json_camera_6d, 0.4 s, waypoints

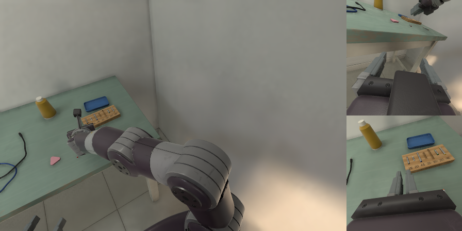R -385 57 798, -41 -14 90, 87 -35 34, 13. L -435 369 647, 11 -62 77, 99 -1 -15, 94. Camera 1480, 0 -69 -73
{"right": {"position": [-0.385, 0.057, 0.798], "rotation": [-0.270, -0.926, -0.265, 0.872, -0.352, 0.339], "gripper": 0.013}, "left": {"position": [-0.435, 0.369, 0.647], "rotation": [-0.104, -0.783, -0.614, 0.988, -0.011, -0.154], "gripper": 0.094}}

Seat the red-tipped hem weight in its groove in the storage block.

{"right": {"position": [-0.377, 0.166, 0.726], "rotation": [-0.187, -0.951, -0.246, 0.941, -0.246, 0.234], "gripper": 0.013}, "left": {"position": [-0.434, 0.368, 0.647], "rotation": [-0.103, -0.783, -0.613, 0.988, -0.011, -0.152], "gripper": 0.094}}
